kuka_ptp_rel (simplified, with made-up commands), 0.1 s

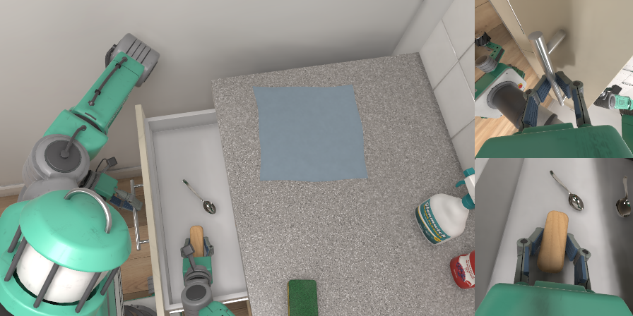R joints 78 -7 48 104 -6 32 94, 257 193 24, 7 78 -63, 100 -9 0, 36. L joints 59 57 3 134 101 -89 49, 106 320 33, 71 -44 -55, 61 0 79, 9. Torso joints 365. Camera 280 -65 1289, 9 36 -93, 98 -18 3

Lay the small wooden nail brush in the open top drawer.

R: GRIP(0.3)
L: GRIP(0.0)
